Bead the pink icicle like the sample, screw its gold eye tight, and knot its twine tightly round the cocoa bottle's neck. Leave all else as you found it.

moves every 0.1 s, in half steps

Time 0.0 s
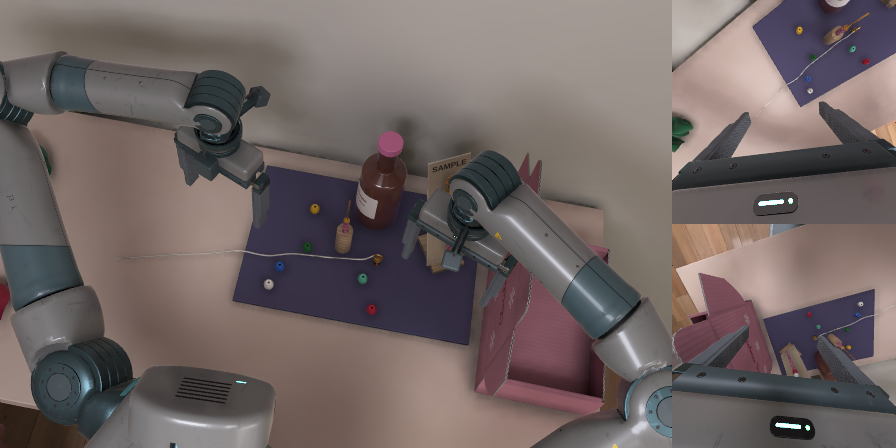C561 R562791388500600500416500555128e615739322 L474803424500600500584500446128e392751434

R500498498 L500498498
R500496498 L500494498
R500488498e500492502 L500488498e502490501
R500476498e500480502 L501476498e502478501
R501462496e500466502 L501464496e502464501
R501452496e500458502 L501452496e504456501
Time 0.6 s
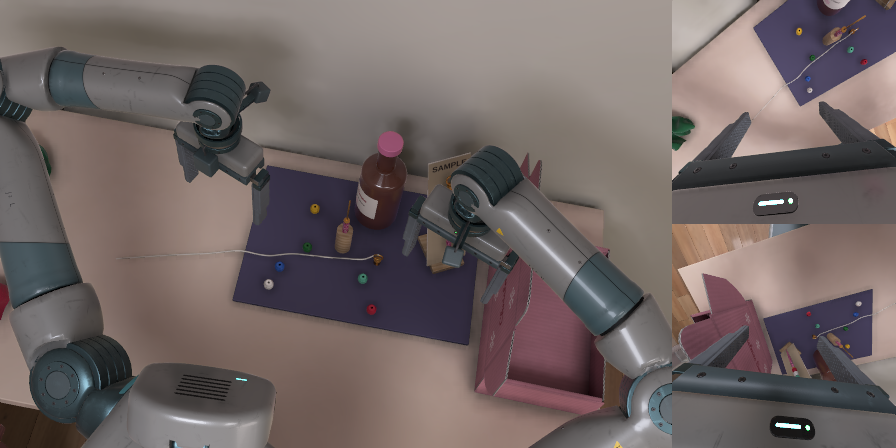C561 R562789388500600500416500555128e615736323 L474801424500600500584500446128e392748434

R501440496e499450502 L499440496e504450501
R500436498e499448502 L500434498e504446501
R500440498e499448502 L500438498e504446501
R500446498e499450502 L501444498e504448501
R501450498e500454502 L501450498e502452501
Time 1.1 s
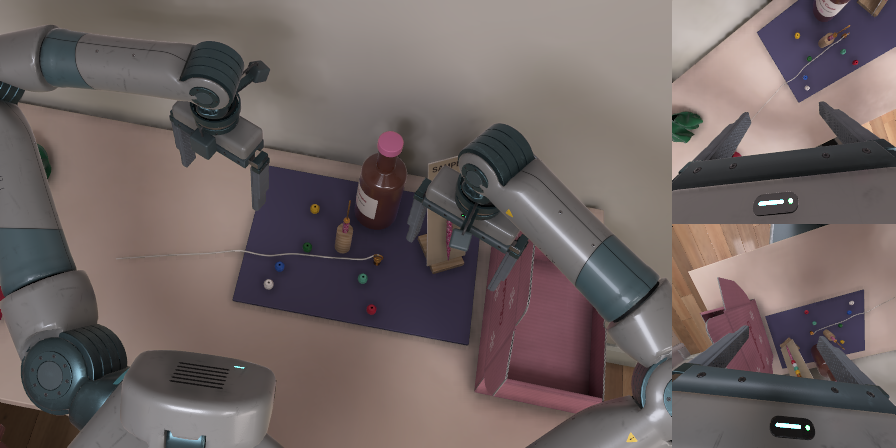C561 R562776388500600500416500555128e614724322 L474788424500600500584500446128e392737433

R501452496e500454502 L501452498e503454503
R501450496e500454502 L499450496e503452503
R499450496e501452504 L499448496e502450501
R500446498e501450504 L499446496e502448501
R500444498e501448504 L501444498e502446501
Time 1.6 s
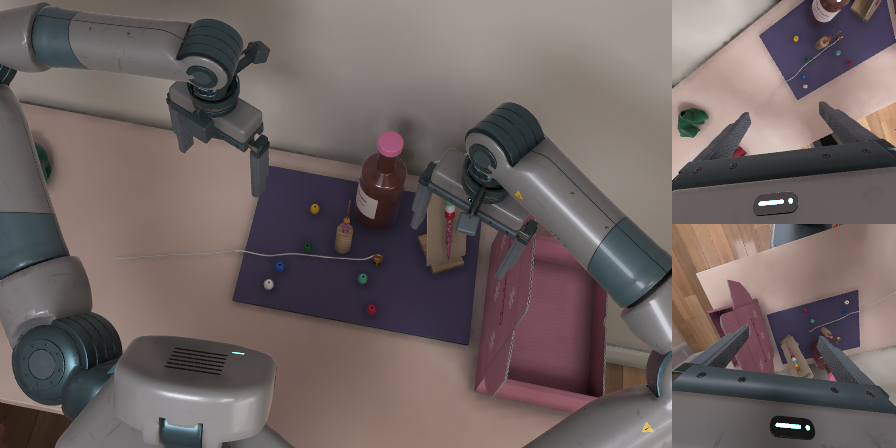C561 R562765388500600500416500555128e614714322 L474777424500600500584500446128e392726433

R500442498e500446502 L501442498e505446503
R501442496e500448502 L501442498e504446501
R501446496e500450502 L499446496e502448501
R501444496e500450502 L499444496e502448501
R500446498e501450504 L499446496e502448501
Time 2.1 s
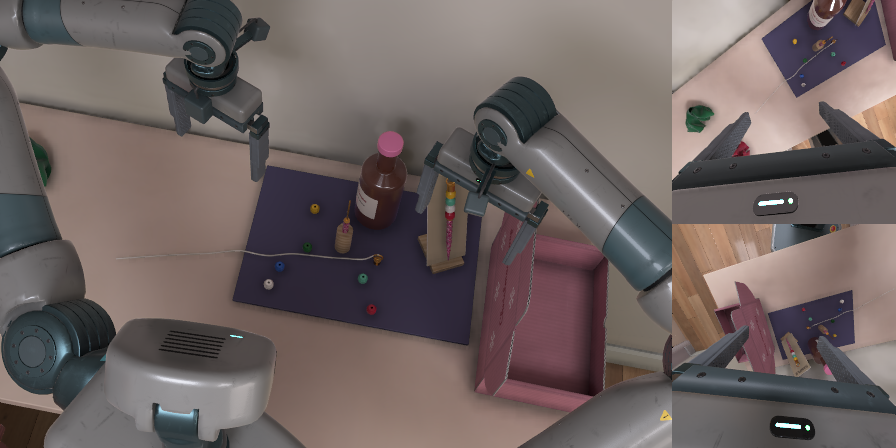C561 R562754388500600500416500555128e614702322 L474766424500600500584500446128e392715433

R500446498e501448504 L501444498e505448503
R500444498e501448504 L501444498e505446503
R501442496e500446502 L501442498e504444501
R501444496e500448502 L499444496e502446501
R501450496e500450502 L499448496e502448501
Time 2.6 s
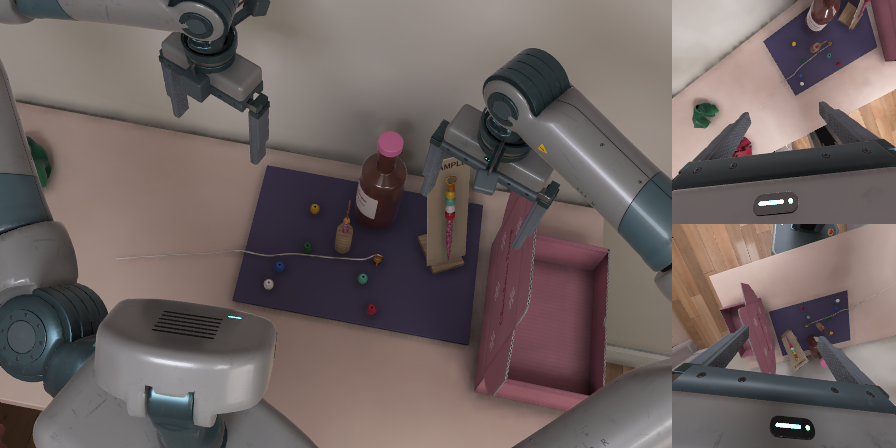C561 R562742388500600500416500555128e614691322 L475754424500600500584500446128e392703433

R499458496e503454503 L499458496e501454504
R500470498e503468503 L500470498e503466503
L501482498
hold
hold
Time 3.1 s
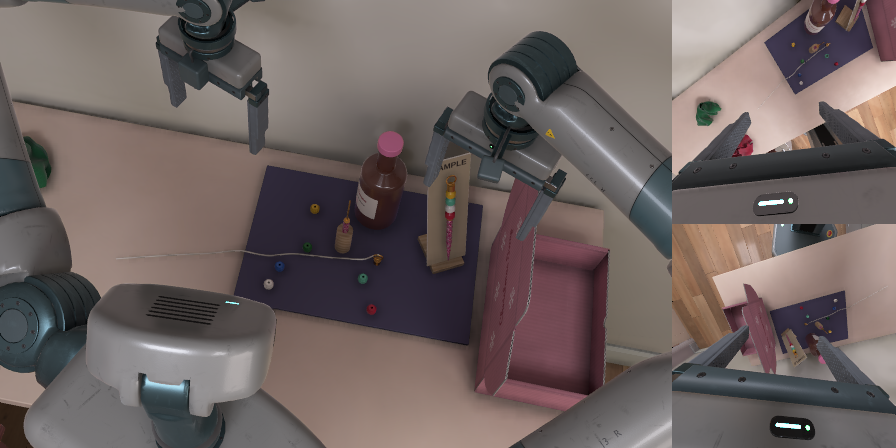C561 R562737388500600500416500555128e615684323 L474749424500600500584500445128e392697434

hold
L499496496
hold
hold
B499502500
B497507500
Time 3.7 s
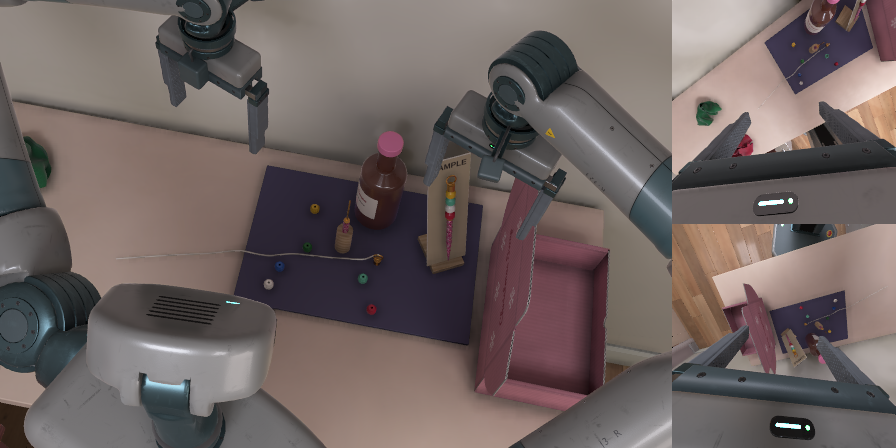C561 R562737388500600500416500555128e614684323 L474749424500600500584500446128e391696434

B496511500
B497509500
hold
B499501500
B499501500
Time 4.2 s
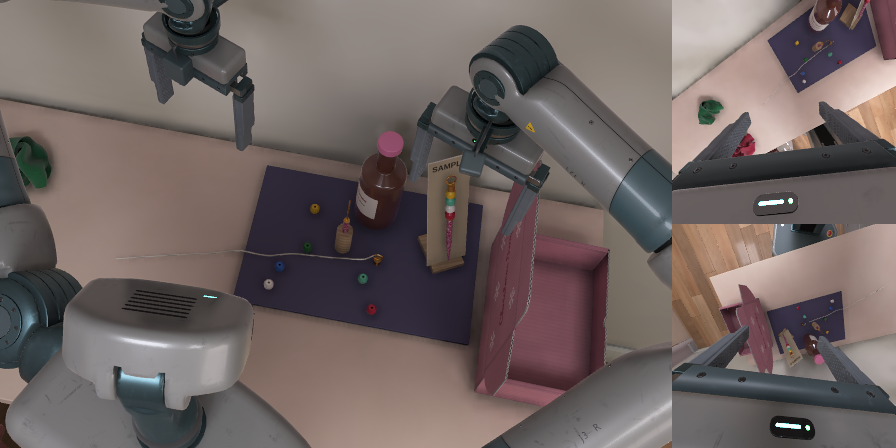C561 R558736389500600500416500554128e611684323 L470749425500600500584500446128e388696434

B499502500
B499503500
B498505500
B498506500
B498507500
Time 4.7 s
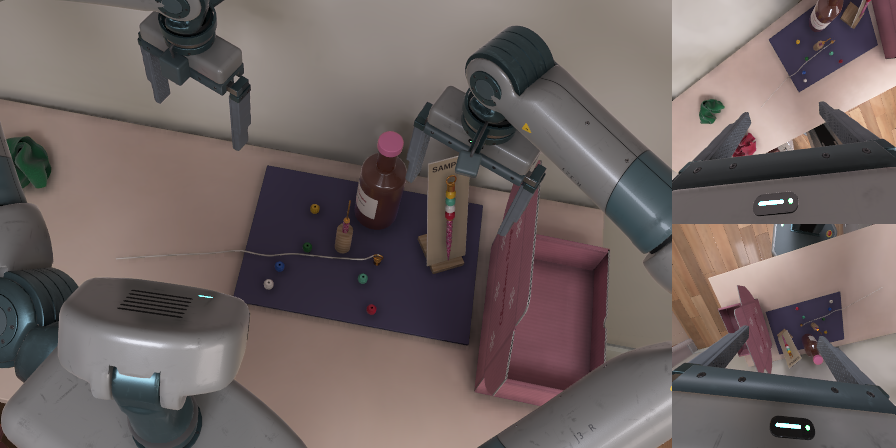C561 R556736389500600500416500554128e609684324 L468748425500600500584500446128e386696435

B497507500
B497507500
B497507500
B497508500
B496509500
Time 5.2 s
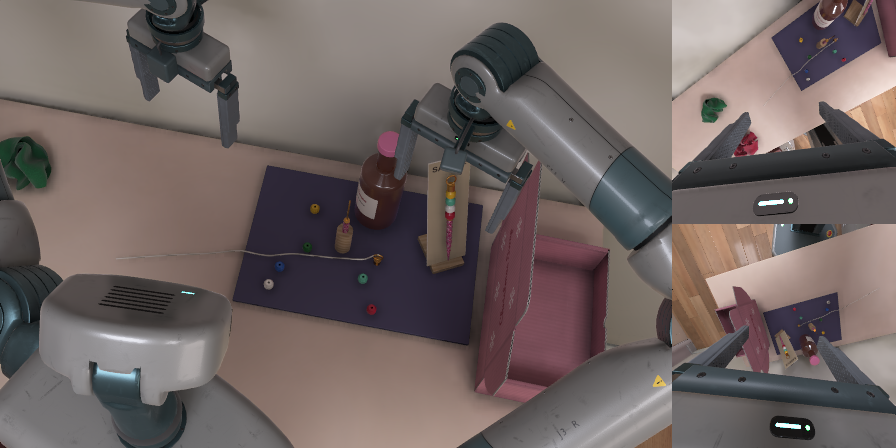C561 R552736390500600500416500555128e605684325 L464748426500600500584500446128e382696436

B496510500
B496510500
B496510500
B496510500
B496510499
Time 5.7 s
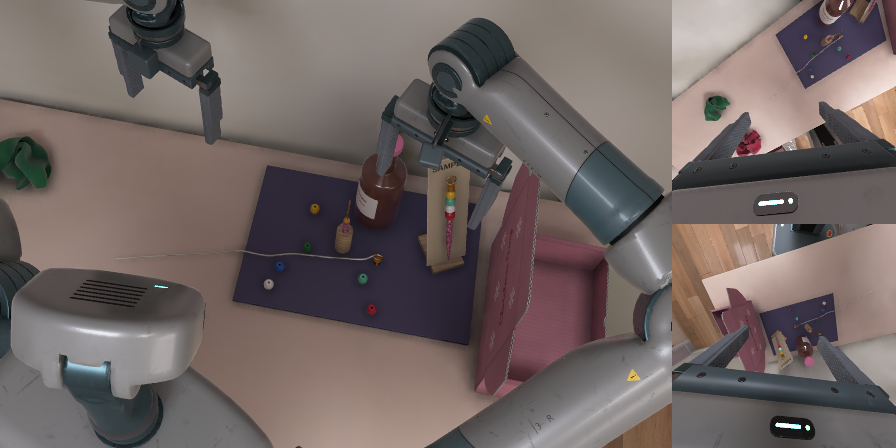C561 R546736391500600500416500555128e599684326 L458748427500600500584500445128e376696437

B496510499
B496510500
B496510500
B496510500
B496510500
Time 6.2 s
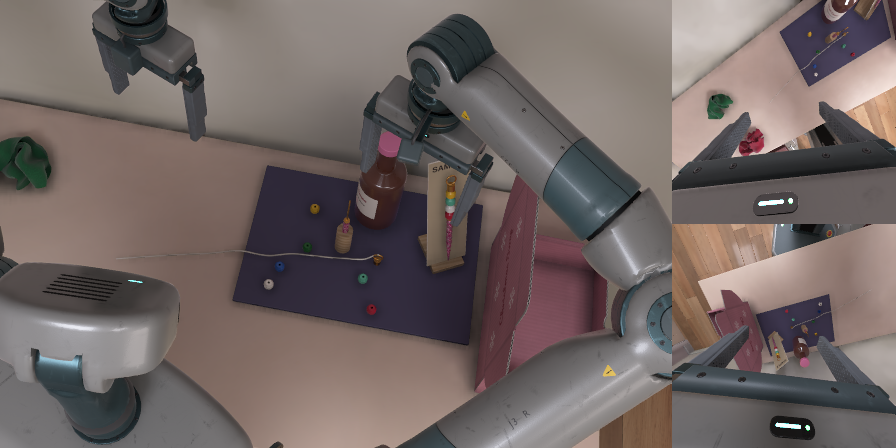C561 R541736392500600500416500555128e593684327 L453748428500600500584500445128e370696438

B497509500
B497509500
B497508500
B497508500
B497507500
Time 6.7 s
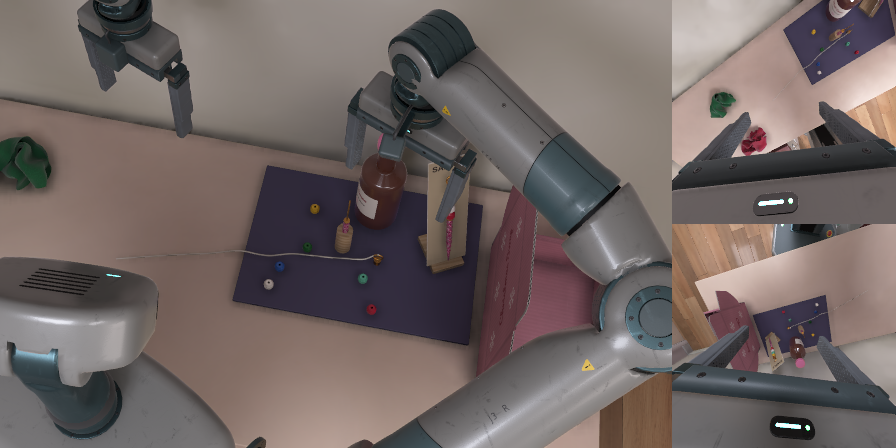C561 R536736393500600500416500555128e589684328 L448748430500600500584500445128e366696439

B497506500
B498505500
B498505500
B498504500
B499503500
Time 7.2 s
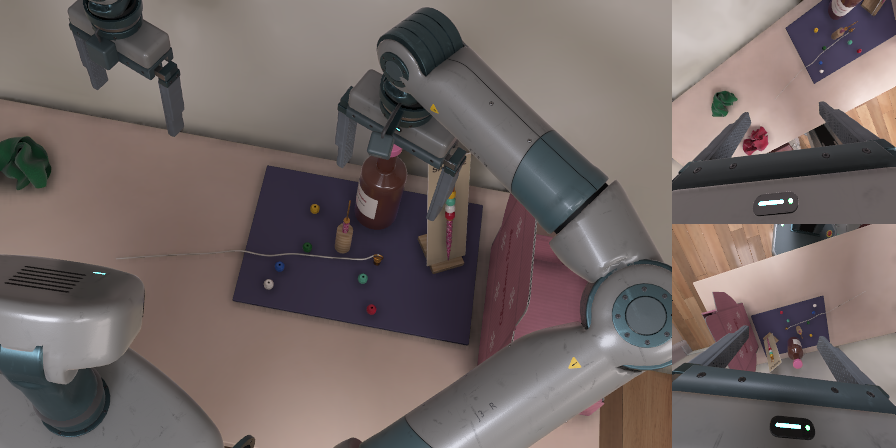C561 R533736394500600500416500555128e586684328 L445749430500600500584500445128e363696440

B499502500
hold
R501498496
hold
hold
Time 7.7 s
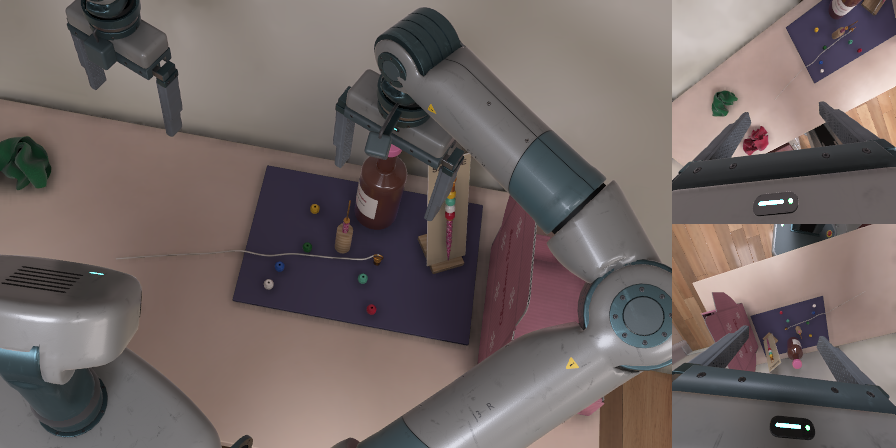C561 R533736393500600500416500555128e585684328 L445748430500600500584500445128e362696440

hold
hold
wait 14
R501498496500500500460 L501500496500500500460
R505500486500500500460 L511504493500500500460
R510502473500500500460 L524514490500500500460
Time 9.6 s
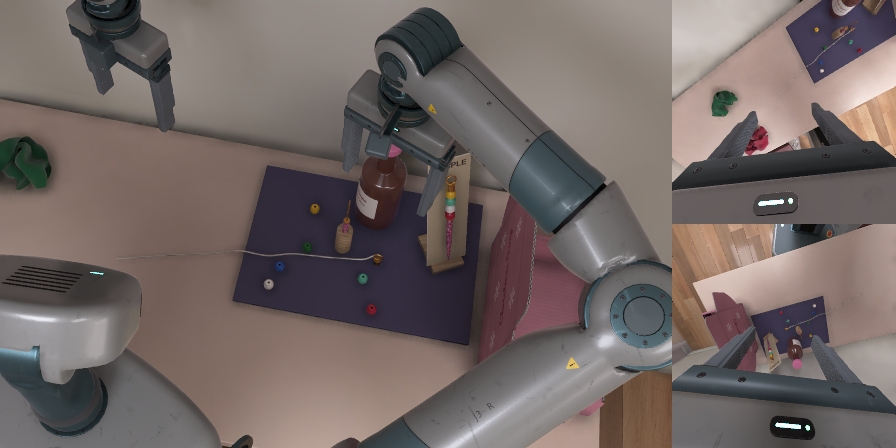C561 R533736393500600500416500555089e585684328 L445749430500600500584500445088e362696440

R520516449500500500460 L549540481500500500460
R531532426500500500460 L570566474500500500460
R540548405500500500486 L589588469500500500481
R545556393e557538407 L599596466
R545558387 L600600464
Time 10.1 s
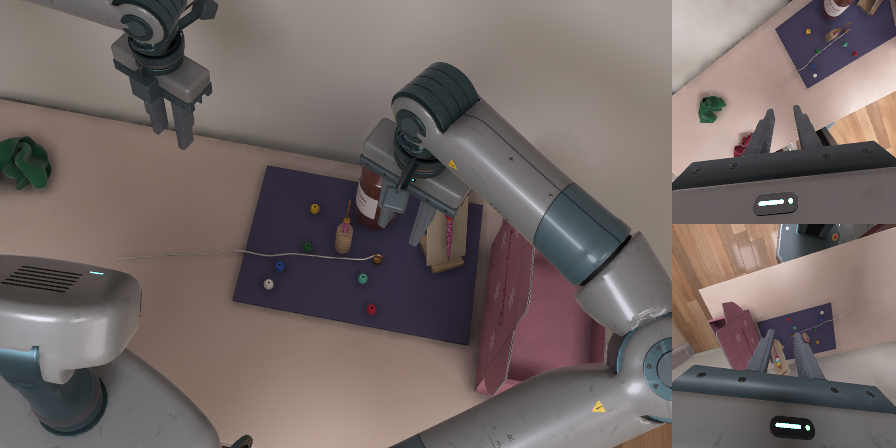C561 R539743379500600500416500555036e594689315 L460763425499600499584500446036e377698445

R543558388 L600602464e619526529
R539554395 L598604464
R536548406 L599604466501500498500
R527538429 L599604466
R519526452 L599604466
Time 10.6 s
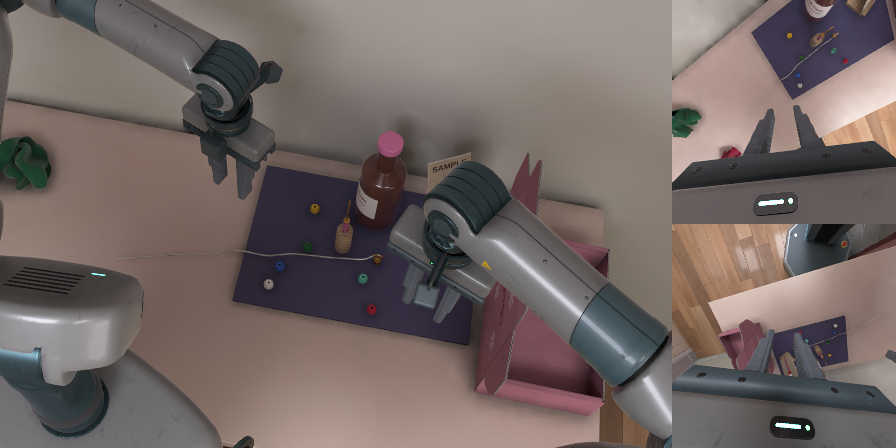C561 R547755358500600500416500555036e603698295 L481785418499600500584500446036e403705451

R508514475 L599604466
L599604466e625560495
R497500497 L599604466
L599602468
L599602468
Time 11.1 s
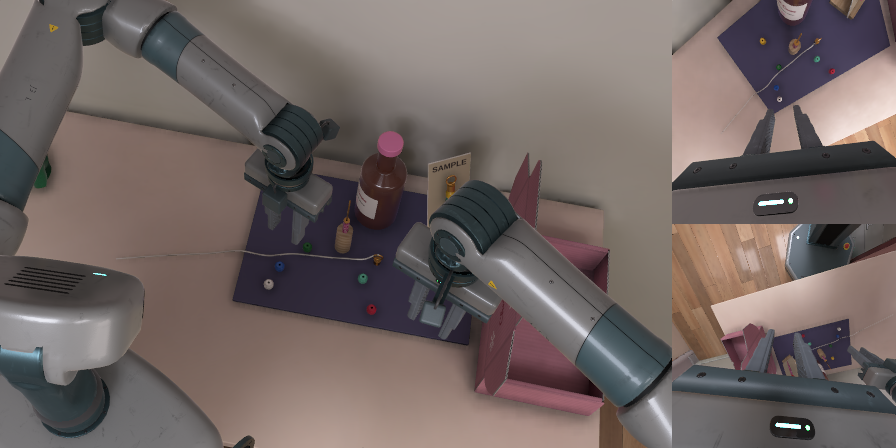C561 R549757355500600500416500555036e604700291 L502807411499600500584500445036e430718449

L599602468
L597604469
Re501504504 L597604469e605576457
Re500498500 L599604468
L597602469
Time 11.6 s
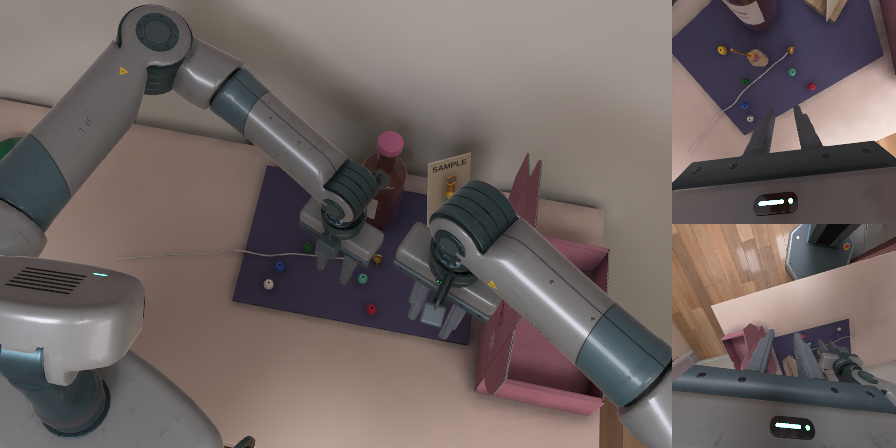C561 R549757355500600500416500555036e604700292 L523829404499600499584500445036e452734441

L593598470
L584588474
R496498499 L561572482
L535554491
L514532498
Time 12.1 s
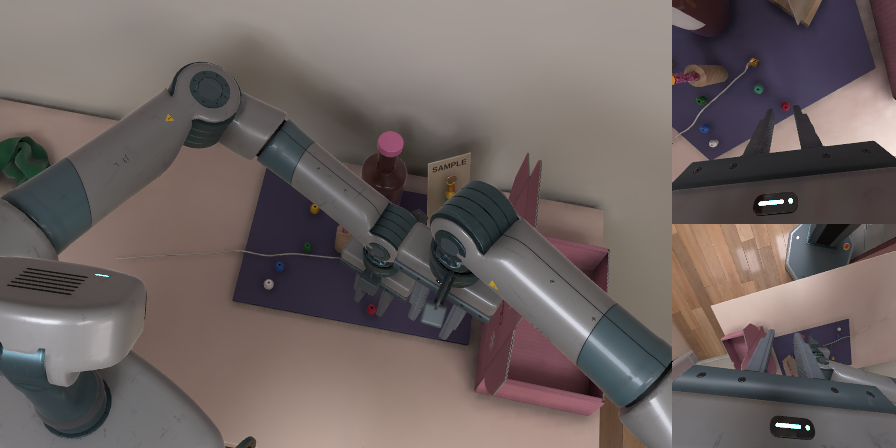C561 R549757355500600500416500555036e603700292 L539848398499600500584500445036e467749431

hold
hold
hold
hold
hold
hold
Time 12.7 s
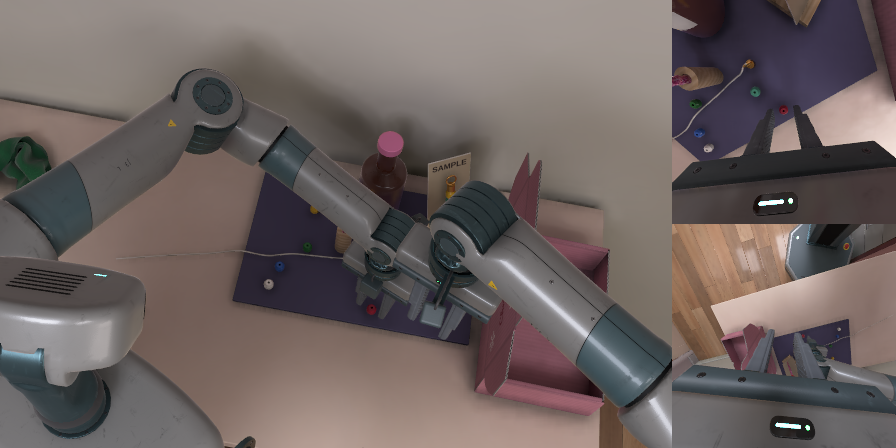C561 R549757355500600500416500555036e603700291 L540850399500600500584500446036e467750430

R494496500 L496496499
hold
hold
hold
hold
L498508500
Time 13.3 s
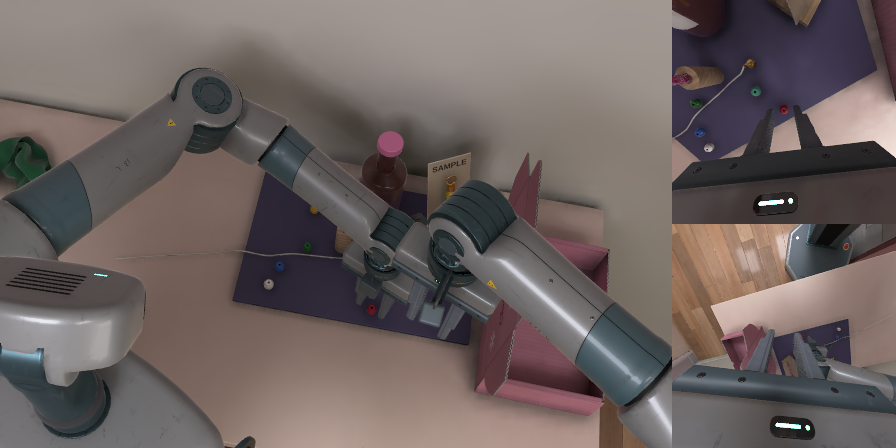C561 R549757355500600500416500555036e603699292 L540849399500600500584500446036e467750430

L496520501
L496530501e510520489
L496530501
L498520500
hold
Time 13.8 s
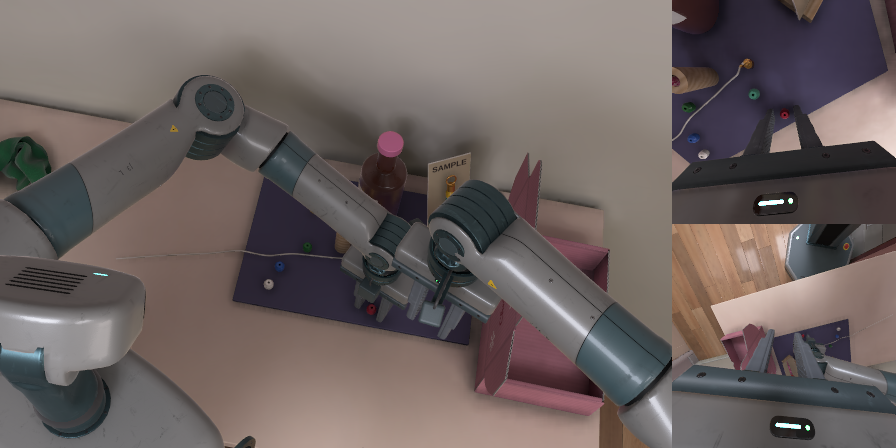C561 R549757355500600500416500555036e603699292 L540855399500600500584500446036e467753429

hold
hold
L498498499500500500478
hold
hold
hold
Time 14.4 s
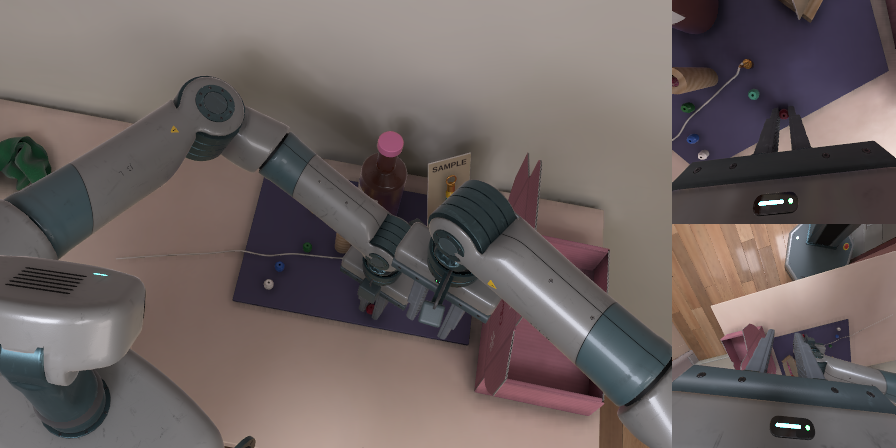C561 R549757355500600500416500555036e603699292 L540855399500600500584500446016e468753429

hold
L498498499502500500497
L498488499
L498472499500500500497
L498444500500500500497
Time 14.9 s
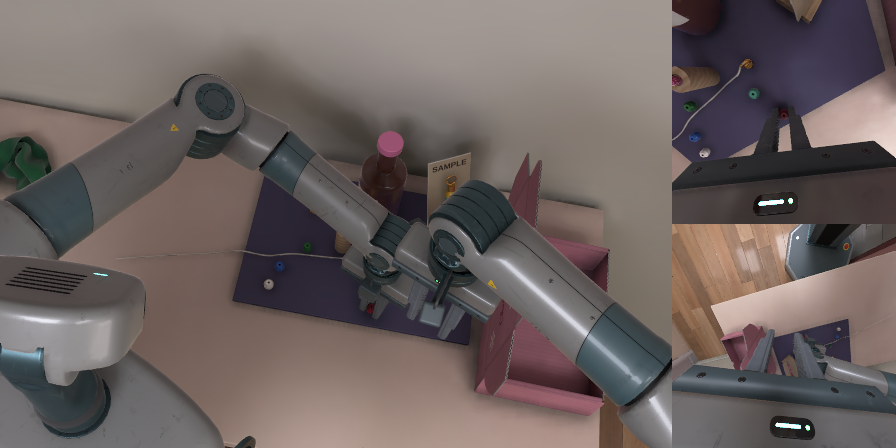C561 R549757355500600500416500555036e603699292 L540852399500600500584500446016e468752429

L496412501
L494386510e490428519
L491370521e483416523
L484370541e470414528
L474376560
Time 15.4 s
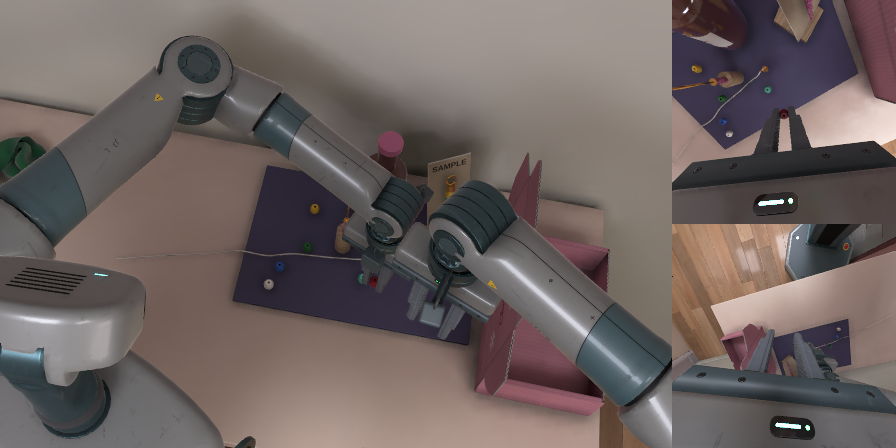C561 R549757355500600500416500555036e603699292 L539829403500600501584500446016e464737434

L468388583
L462396594
L460404603
L460406603
R497498497 L463426596e448460522
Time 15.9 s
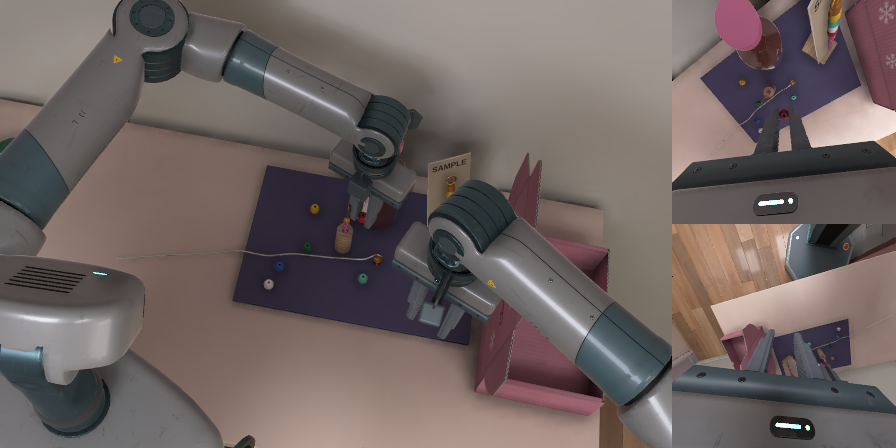C561 R548757355500600500416500555036e603699292 L531808424500600500584500445016e451725442

L468454583
L476490558
L486516533
L493526512
hold
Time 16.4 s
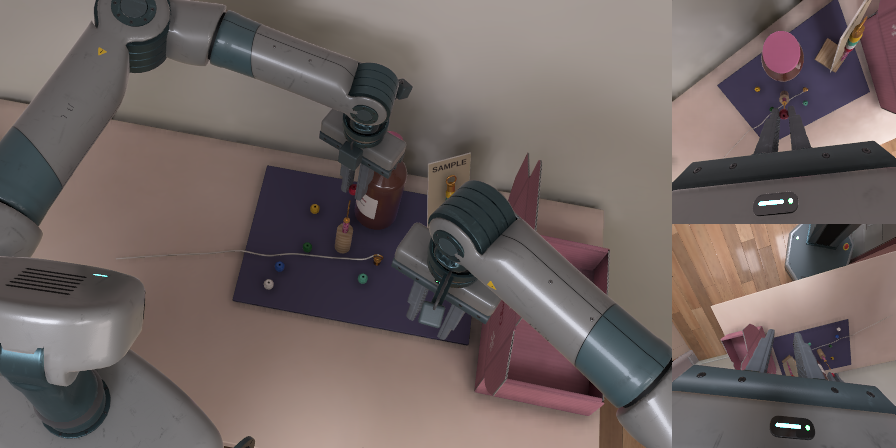C561 R548757354500600500416500555036e603700291 L528807433500600500584500445016e445723444

hold
hold
hold
hold
L492506494
L489514488
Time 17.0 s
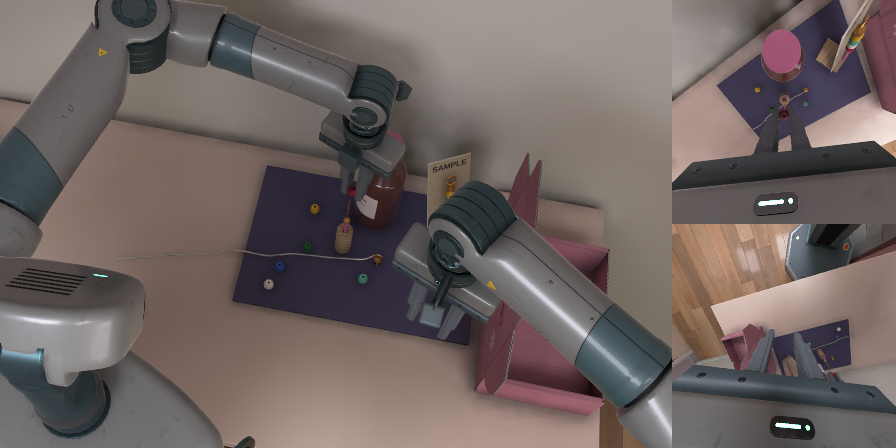C561 R549757354500600500416500555036e603700291 L528808433500600500584500446016e445724445

L488518486
L492516492
L495514495
L498518499
L497532497
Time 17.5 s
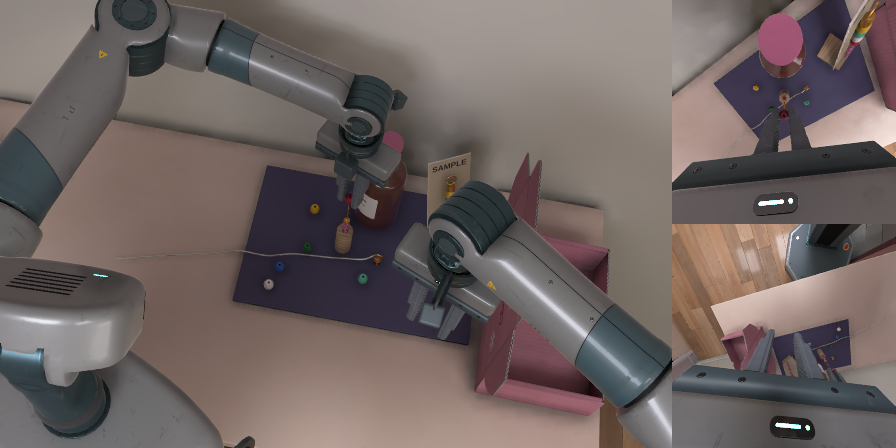C561 R548757354500600500416500555036e603700291 L527812432500600501584500446016e444726445

L497550497
L495564497
L493572498e510542499
L495564497
L495550497500500500520
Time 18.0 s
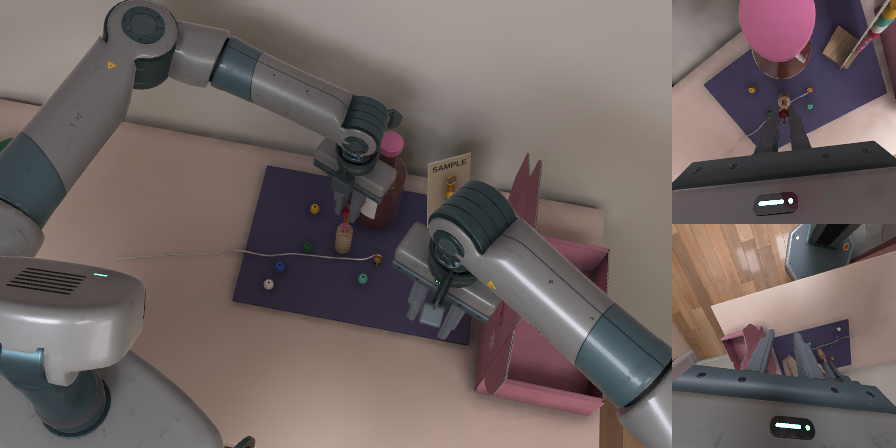C561 R549757355500600500416500555036e603700291 L526824431500600500584500446016e446733445

L497530497
hold
hold
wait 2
L496496501
L496482501
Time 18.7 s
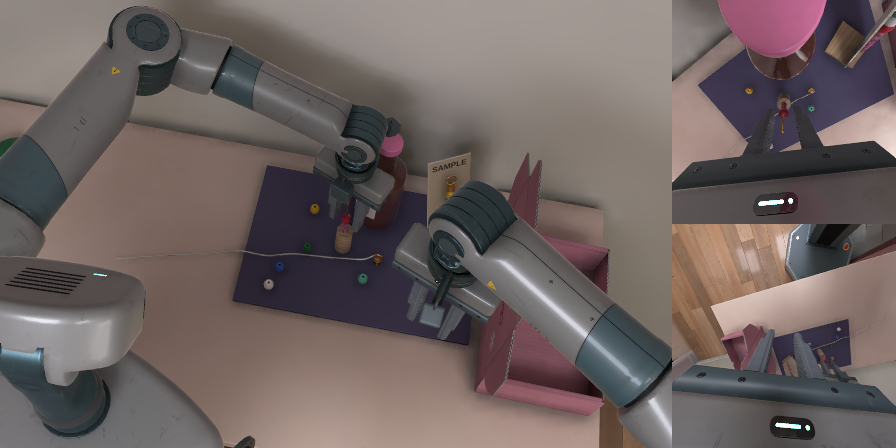C561 R549757354500600500416500555036e603700291 L526828431499600500584501446036e446736444

L496464499
L483448490
L465448478
L441484463
L422528452e451506519
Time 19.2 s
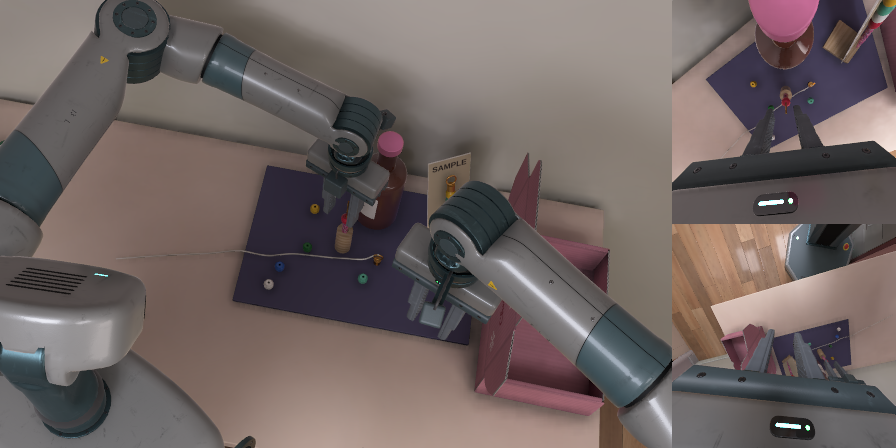C561 R549757354500600500416500555036e603700291 L523821429500600501584501446036e442731446

L411566442e449528517
L407580441e449536517
L406584439
L408582441
L413578444
